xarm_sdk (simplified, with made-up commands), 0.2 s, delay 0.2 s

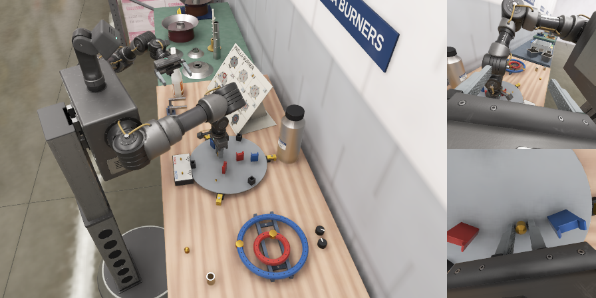R 490 -44 935, 0 -1 -100, 11 99 -1, 26. L 387 124 1301, 0 -99 -16, -100 1 -7, 110. Base. Camera -54 -1071 2138, 34 62 -71, 87 -49 -1
right.set_servo_cartesian([489.5, -43.8, 935.2, -179.7, 0.1, 173.9])
right.set_gripper_position(204)
left.set_servo_cartesian([386.7, 124.2, 1301.2, -156.5, -80.0, -113.8])
left.set_gripper_position(850)
base.move(0.0, 0.0, 0.0)

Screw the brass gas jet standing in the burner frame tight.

right.set_servo_cartesian([489.6, -43.8, 935.0, -179.6, 0.1, 173.1])
right.set_gripper_position(0)
left.set_servo_cartesian([386.5, 124.3, 1301.3, -156.4, -80.0, -113.9])
base.move(-0.1, 0.0, 0.0)
